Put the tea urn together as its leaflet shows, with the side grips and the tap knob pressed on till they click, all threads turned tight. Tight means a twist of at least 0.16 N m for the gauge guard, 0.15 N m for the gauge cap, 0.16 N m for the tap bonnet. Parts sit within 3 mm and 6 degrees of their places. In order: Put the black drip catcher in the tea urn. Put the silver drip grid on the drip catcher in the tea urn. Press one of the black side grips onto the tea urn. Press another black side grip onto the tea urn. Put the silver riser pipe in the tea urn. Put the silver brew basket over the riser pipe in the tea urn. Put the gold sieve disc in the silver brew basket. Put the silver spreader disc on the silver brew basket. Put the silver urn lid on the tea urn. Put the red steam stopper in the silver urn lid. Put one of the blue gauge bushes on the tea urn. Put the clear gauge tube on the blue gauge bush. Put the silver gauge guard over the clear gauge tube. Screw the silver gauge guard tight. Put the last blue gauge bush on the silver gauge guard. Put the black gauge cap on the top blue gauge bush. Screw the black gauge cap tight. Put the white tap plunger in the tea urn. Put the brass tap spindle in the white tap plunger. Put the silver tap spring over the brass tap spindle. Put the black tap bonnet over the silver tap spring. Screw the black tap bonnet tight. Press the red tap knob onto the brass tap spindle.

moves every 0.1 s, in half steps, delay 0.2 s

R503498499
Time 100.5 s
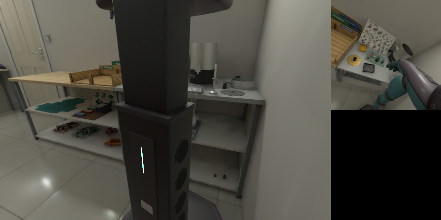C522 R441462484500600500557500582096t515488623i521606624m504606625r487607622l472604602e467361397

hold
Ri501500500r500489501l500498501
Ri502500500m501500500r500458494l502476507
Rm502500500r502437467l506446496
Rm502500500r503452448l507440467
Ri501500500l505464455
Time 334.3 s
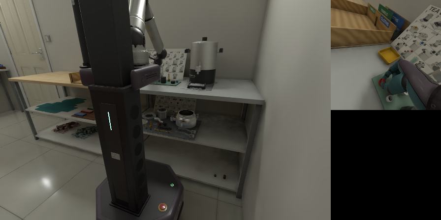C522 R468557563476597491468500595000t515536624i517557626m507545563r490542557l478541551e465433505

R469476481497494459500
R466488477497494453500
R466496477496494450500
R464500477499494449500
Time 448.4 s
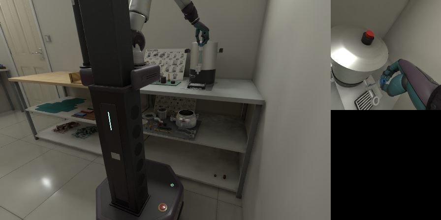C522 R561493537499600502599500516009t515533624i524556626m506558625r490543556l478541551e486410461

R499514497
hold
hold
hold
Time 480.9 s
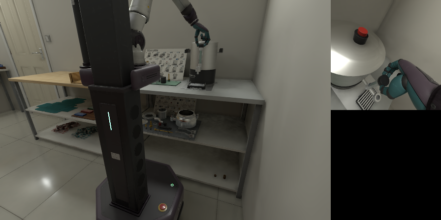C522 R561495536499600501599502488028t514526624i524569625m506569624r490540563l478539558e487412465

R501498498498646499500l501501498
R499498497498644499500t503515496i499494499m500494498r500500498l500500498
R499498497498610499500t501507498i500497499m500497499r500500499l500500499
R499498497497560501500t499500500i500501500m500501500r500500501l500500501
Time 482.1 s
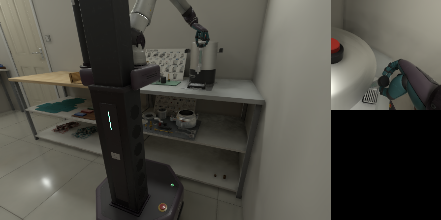C522 R561495536499600501589501454032t514523624i523570625m506570625r490540561l478540555e491418477

R499496497501390496500t501503500r500500505l500499504
R499496497501438496500t501510498i500496499m500496499r500500502l501500502
R498496499501502498500t501516496i499493499m500493498r500501498l501501498e501500496
R500498500502562501500t501517496i499492499m500493498r500500497e506512536
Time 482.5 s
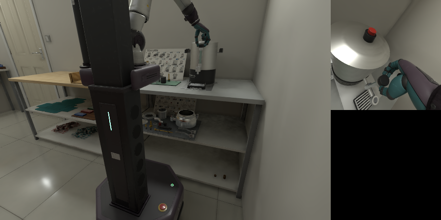C522 R561495536499600500597501524031t515525624i524570625m506570625r490540565l478539559e486411462

R500498500502606501500i499492499m500493498r500500497l500500498
R501498498501630498500t502516496i499491498m500492498r500500497l500500498
R501498498499640497500i499492498l500500498
R501498498498644499500t503515496i499493498m500494498r500501497l501501498
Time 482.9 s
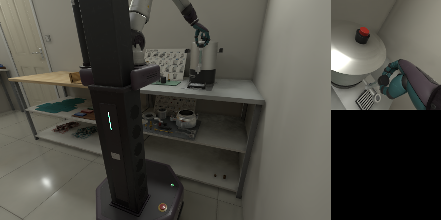C522 R561495536499600501600501492027t514527624i524568625m506568624r490540561l479540556e487412464

R499498497498644499500t503513497i499495499m500495499l500501498e553580610
R499498497497644501500t503511497i499496499m500496499r500501497l500501498
R499498497497618501500t501506499i500498500m500498500r500500499l500500499
Rt499500500i500499500m500499500r500499501l500499501
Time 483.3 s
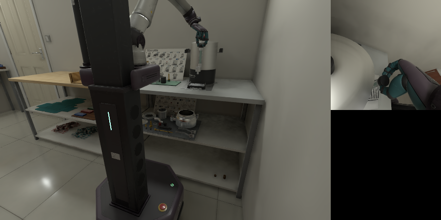C522 R561495537500600501563501423027t514526624i524568625m506568625r490541558l479541553e492421482

R499498496500506500500t500498500i500502500m500502500
R499498496500442500500t501498500i500502500
R499498496500394500500t501499500m500502500
R497498497500370500500e452420407
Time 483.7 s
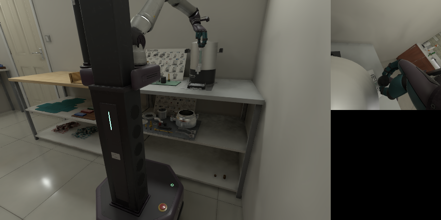C522 R561495537500600500534500406031t513524624i524569625m506569625r490540559l478540554e498430491

R497498497500360500500
R496498499501356498500
R496498499501356498500
R496498499501358498500
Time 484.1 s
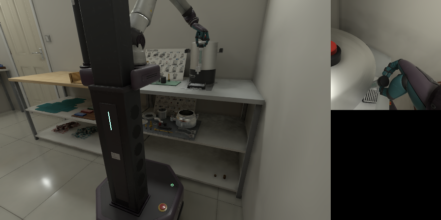C522 R561495536499600500587501450033t514522624i524570625m506571625r490540559l478540554e491418478

R499496497501382496500t501503500i500499500m500499500r500500507l501499506
Rt501508498i499497499m500497499r500500506l501499505
R501498498501488496500t502514497i499493499m500494498r500501501l500500501
R498500499501550498500t502518495i499491498m500492497r500500497l500500497
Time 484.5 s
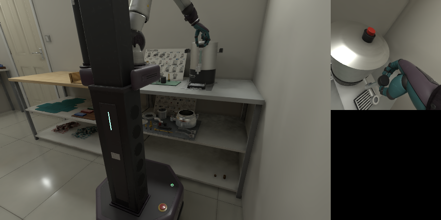C522 R561495536499600500598501522031t515524624i524570625m506570625r490540563l479539557e487411462

R500498500502598501500t501517496m500493498r500500497e512522563
R501498498502626501500i499491498r500500497l501501498
R501498498500638500500r500500497l501501498
R501498498498644499500t503515496i499493498l501501498
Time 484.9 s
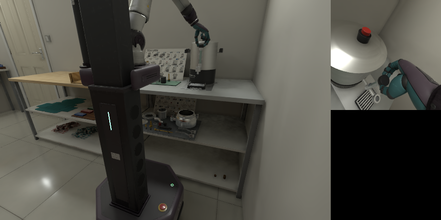C522 R561495536499600501600501495026t514527624i524568625m506568624r490540561l479539555e486411464

R499498497498644499500t503514497i499495499m500495499r500501498l500500498
R499498497498646499500t503512497i499496499m500496499l500500498e559590605
R499498497497626501500t501507498i500497499m500498499r500500499l500500499
R499498496497582501500t500501500i500499500m500499500r500499501l500500501
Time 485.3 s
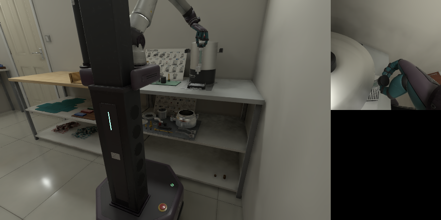C522 R561495537500600501567501425027t514526624i524568625m506568625r491541558l479540553e492420481

R499498496499520502500t500498500i500501500m500501500
R499498496500454500500t500498500i500502500m500502500
R499498496500402500500i500502500
R499498497500374500500i500501500
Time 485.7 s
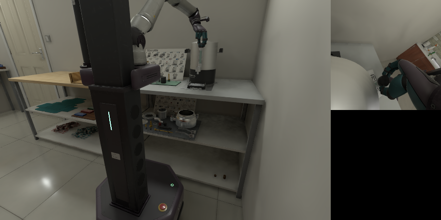C522 R561495536500600500533500405030t513524624i524569625m507569625r491540559l479540553e498430491

R497498497500360500500
R497498497501356498500e459432388
R496498499501356498500
R496498499501358498500t500501500
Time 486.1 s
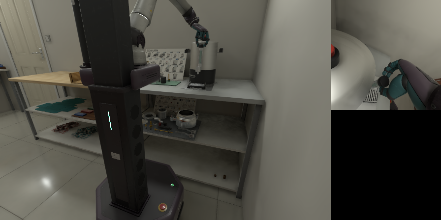C522 R561495536499600501585501447033t514523624i524570625m507570625r491540559l479540553e491419479

R498496499501374496500t501501500i500501500m500501500r499500507l500499506
R499496497501418496500t502506499i499498500m500498500
R501496498501474496500t501500500i499500500m500500501
R500498500501540498500t501506499i500497500m500498500r500501501
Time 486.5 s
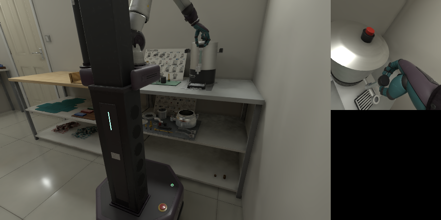C522 R561495536499600500598501520032t514524624i524571625m507571625r490540563l479539557e487411463

R501500498502590501500t501513497i500494499m500495498r500500497l501500497
R500500500500622500500t502518495i499492498m499493497e519532585
R501498498500638500500r500500497
R501496498498644499500t503517496i499492498m500493498r500500497l501501498
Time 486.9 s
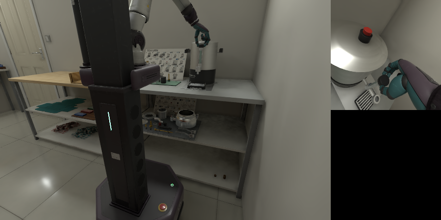C522 R561495536499600500600501499028t514526624i524569625m507569624r490540564l479539557e486411464

R501496498498644499500l501501498
R499496497498644499500r500500497l500500498
R499498497498634499500r500501497l500500498e559592591
R499498496498596499500t504515496i499494499m499495499l500500498
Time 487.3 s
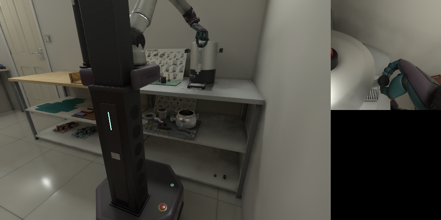C522 R561495537499600501570501428027t514526624i524568625m506568624r490540560l479540555e491419480

R499498496t504514497r500501498l500501498
Rt503512497i499494499m500495499r500501498
Rt502511498i499495499m500496499l500501499
Rt502510498m500497499r500501499l500501499
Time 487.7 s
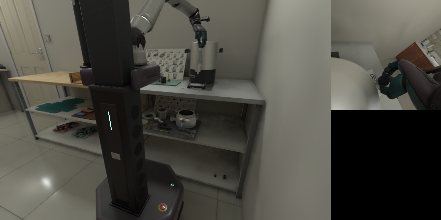C522 R561495537501600500526500404027t515527624i524569625m506568625r490541557l478541552e499431492

Rt502508498i500496499m500498499
R499498496500498500500t501504499i500498500m500499500
R501498496500494500500t500501500i500501500m500501500r500499500l500499501
R501498496500466500500t500498500i500503500m500502500
R501498498500424500500t500498500i500503500m500503500
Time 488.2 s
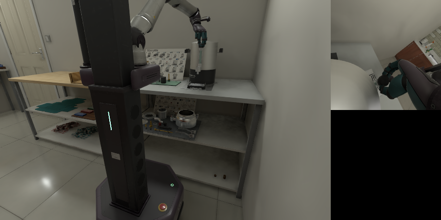C522 R561495537500600500525500403028t515525624i524569625m506568625r490542556l478542551e499431492

R499498497500388500500i500501500
R497498497500366500500
R496498499501358498500e453424392
R496498499501356498500
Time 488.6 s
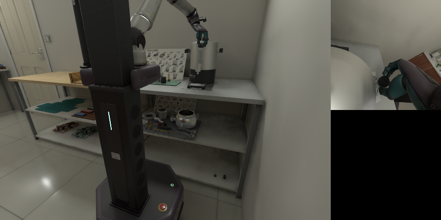C522 R562495536500600500555500416034t515522624i524571625m506571625r490541556l478541552e495425486

R496498499501356498500
R496498499501358498500t500501499
R496496499501386496500t500503500i500499500m500499500r500499510l501498508
Rt500509498i500496499m500497499r500499508l501499507
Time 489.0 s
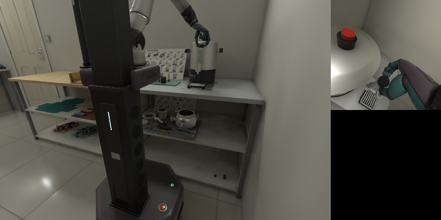C522 R561495536499600500598501481034t515522624i524571625m506571625r490541556l478541552e488413469

R498496499501494496500t500502500i500499500m500499500r500500507l501499506
R498498499502556501500t500507498i500496499m500496499r500501501l500501500
R500498500502602501500t501514497i499493499m500494499r500500497l500500497e512522568
R501498498500628500500t502517496i499491498m500492498l501500497
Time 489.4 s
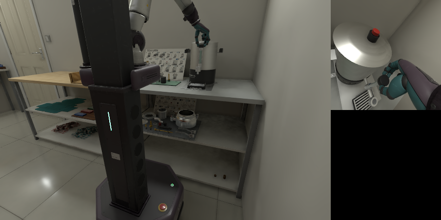C522 R561495536500600500596500527029t515525624i524570625m506570625r490540565l479539559e486410460

R501498498498640499500i499491498m500492498r500500497l501501498
R501498498498644499500r500500497l501501498
R501498498498646499500t503515496i499493499m500494498l500500498
R499498497498646499500t503514497i499494499m500495498r500500497l500500498e559592605
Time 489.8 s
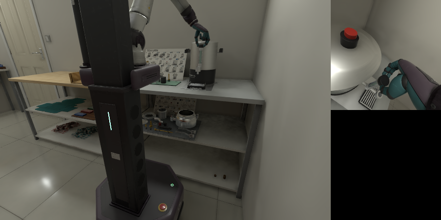C522 R561495536499600501594501465027t514526624i524568625m506568625r490540562l479540556e489415472

R499498497498622499500t502508498i499497499m500497499r500500499l500500499
R499498497t500501500i500499500m500499500r500500501l500500501
R499498496500514500500t500498500i500502500m500502500
R499498496500448500500t500497500i500502500m500502500
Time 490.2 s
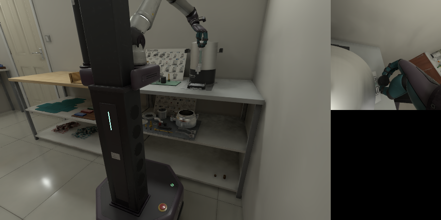C522 R561495537500600501541501409027t514526624i524568625m506568625r491540559l479540554e496427489

R499498497500400500500
R499498497500372500500m500501500
R496498499498360499500e454424395
R497498497499356497500
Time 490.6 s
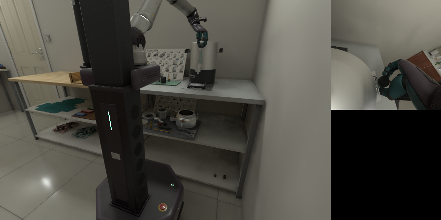C522 R561495536500600501552501415033t514522624i524570625m506570625r491540560l479540555e495425487

R496498499501356498500
R496498499501358498500
R498496499501378496500t501501500r499500506l500499505
R499496497501422496500t502507499i500497499m500497499r499500505l500499504
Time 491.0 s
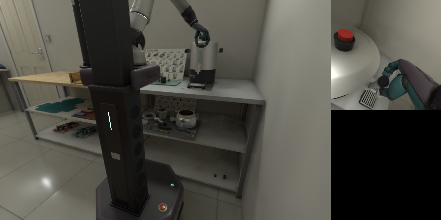C522 R561495536499600500597501477033t514522624i524570625m506570625r491540560l479540555e488414470

R499496497501480496500t501501500i499500500m499500500r500500504l500500503
R499498497502544501500t501507499i499497500m500497500r500501500
R500498500502594501500t501513497i499494499m500494498r500500497l501500497e511520561
R501500498500624500500t501517496i499491498m500492497
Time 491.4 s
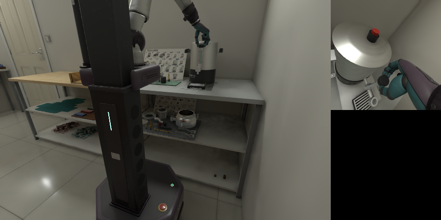C522 R561495536500600500596500527030t515524624i524569625m506569625r490540565l478539559e486410460

R501498498498638499500t502515496r500500497l501501497
R501498498498644499500t503516496i499491498m500492498r500500497l501501498
R499498497498646499500t503517496l500500498
R499498497498644499500m500493498r500500497l500500498
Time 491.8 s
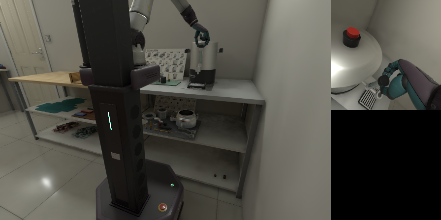C522 R561495536499600501595501469027t514526624i523568625m506568624r490540562l479539556e488414472

R499498497498630499500t502511498i500495499m500496499r500500499
R499498497498586499500t500503500i500499500m500499500r500500501l500500501
R499498497499528502500t500499500i500502500m500501500e520524515
R499498497499458502500t501498500i499502500m500502500
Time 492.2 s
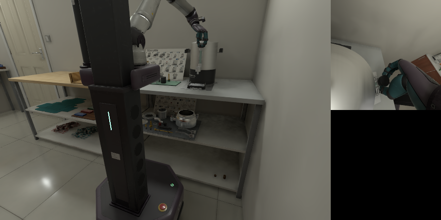C522 R561495537500600501544501410027t513526624i524567625m506567625r490540559l479540554e495427489

R499498496500406500500
R499498497500374500500
R497498497501362498500
R497498497501356498500e459430388
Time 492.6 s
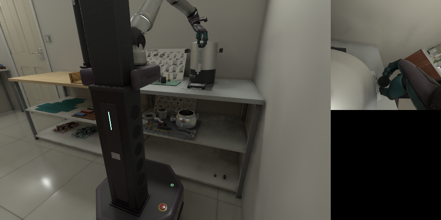C522 R561495536500600501549501413032t514523624i523569625m506570625r490540561l478540555e495426488

R497498497501356498500
R497498497501358498500
R498498499501370496500t501502500i501501500r500500505l500499505
R498496499501412496500t501509498i500497499m500497499r500501504l501499504
